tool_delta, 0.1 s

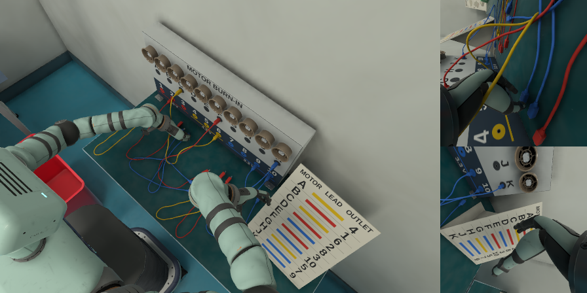R 124 790 196, 36 82 -45, 78 0 62, 81, tips 13 -10 103, 18 89 104, 3 90 105. L -107 1048 587, 38 82 44, -76 0 65, 12, tips 13 -22 105, 13 -57 106, 5 -37 63. Base. Camera 1075, 3 89 45, 100 -4 0

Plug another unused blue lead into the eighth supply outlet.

R500500500500500500500t500500500i500500500 L506500508500500500499t500500500i500500500m500500500 B500500500
